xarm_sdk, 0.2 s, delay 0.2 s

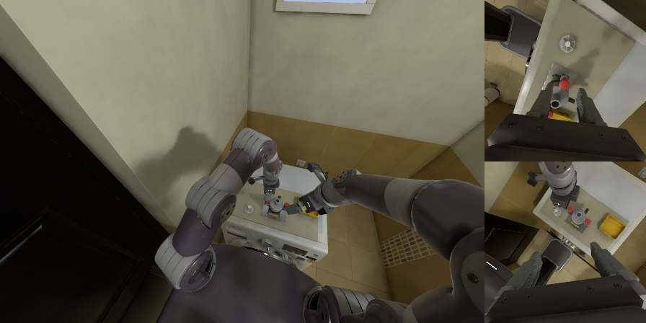R 319 -87 396, 21 30 -93, 74 -68 -5, 94. L 457 39 185, 2 0 -100, 96 28 2, 46. Base. Camera -5 24 913, 64 21 -74, 31 -95 0
right.set_servo_cartesian([319.4, -86.8, 395.7, -176.8, -21.5, 46.2])
right.set_gripper_position(850)
left.set_servo_cartesian([456.6, 38.6, 185.3, 179.1, 0.3, 106.2])
left.set_gripper_position(417)
base.move(0.0, 0.0, 0.0)

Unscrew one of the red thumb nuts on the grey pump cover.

right.set_servo_cartesian([319.2, -86.9, 395.8, -176.8, -21.6, 46.3])
left.set_servo_cartesian([459.4, 28.4, 177.7, 180.0, 0.5, 96.8])
base.move(0.1, 0.0, 0.0)
